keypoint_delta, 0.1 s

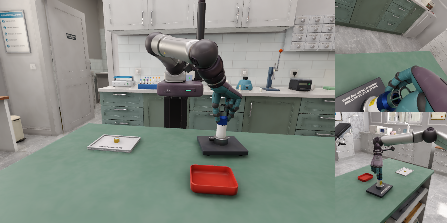R 190 175 597, 0 100 0, 85 0 52, 28, tips 16 26 124, 24 69 125, 6 68 125, -10 43 56, -22 42 51. Camera 1131, 0 25 97, 100 -1 0

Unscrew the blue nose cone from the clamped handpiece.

R501499500512501507487501492t500507498i499496499m500497499r500500500l500500500
